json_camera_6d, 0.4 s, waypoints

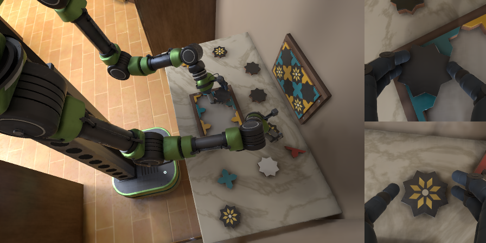R 363 25 826, 74 15 66, 33 77 -55, 71, tips 0 -45 145, 12 43 147, -12 43 147. L 181 -125 913, 72 32 61, -26 95 -20, 54, tips 0 38 146, 12 -28 146, -12 -39 147. Camera 1670, -12 -44 -89
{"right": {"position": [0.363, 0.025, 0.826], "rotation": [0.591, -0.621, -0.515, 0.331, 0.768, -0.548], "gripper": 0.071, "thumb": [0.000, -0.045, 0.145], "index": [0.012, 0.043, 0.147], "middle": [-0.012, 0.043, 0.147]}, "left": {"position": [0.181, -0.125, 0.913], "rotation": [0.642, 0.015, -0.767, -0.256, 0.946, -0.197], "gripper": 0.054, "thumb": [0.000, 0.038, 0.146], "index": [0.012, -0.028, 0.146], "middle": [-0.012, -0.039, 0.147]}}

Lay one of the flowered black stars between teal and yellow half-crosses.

{"right": {"position": [0.366, 0.034, 0.844], "rotation": [0.591, -0.621, -0.515, 0.331, 0.768, -0.548], "gripper": 0.071, "thumb": [0.000, -0.045, 0.145], "index": [0.012, 0.043, 0.147], "middle": [-0.012, 0.043, 0.147]}, "left": {"position": [0.183, -0.119, 0.925], "rotation": [0.639, 0.017, -0.769, -0.254, 0.948, -0.190], "gripper": 0.039, "thumb": [0.000, 0.031, 0.145], "index": [0.012, -0.029, 0.146], "middle": [-0.012, -0.029, 0.145]}}
